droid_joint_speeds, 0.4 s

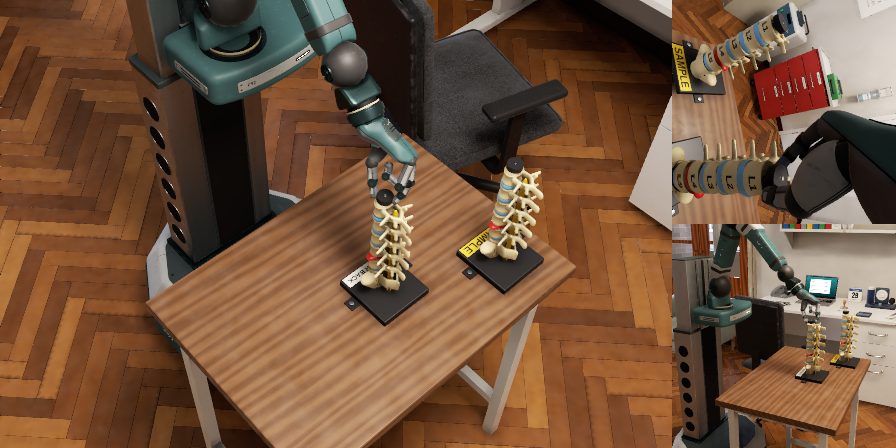R joints 5 12 125 -1 -39, 570 -54 1029, 18 -39 -90, 91 42 0, 12, tips 14 28 124, 16 65 125, 6 44 63. Torso joints 649. Base. Camera 1252 -778 2183, -47 42 -78, 66 75 0

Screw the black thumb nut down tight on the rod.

[0.05, 0.05, -0.18, 0.34, 0.77, 1.00, 0.000, 0.000, 0.000, 0.000, 0.000, 0.000, 0.000, 0.000, 0.000, 0.000, 0.000, 0.000, 0.000]
